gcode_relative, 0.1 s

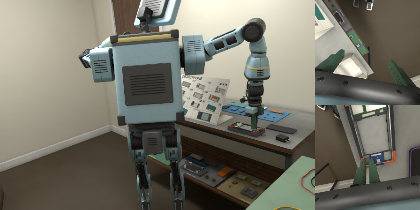R -85 -550 53, 1 0 -100, 70 -71 1, 9. L 400 163 364, 0 0 -100, 0 100 0, 110. Base. Camera -1404 -126 613, 96 7 -29, 4 -100 -9

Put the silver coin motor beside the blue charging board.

T1 G91 G1 X-0.2 Y-0.3 Z-2.1 A0.0 B0.0 C0.0 S5.9
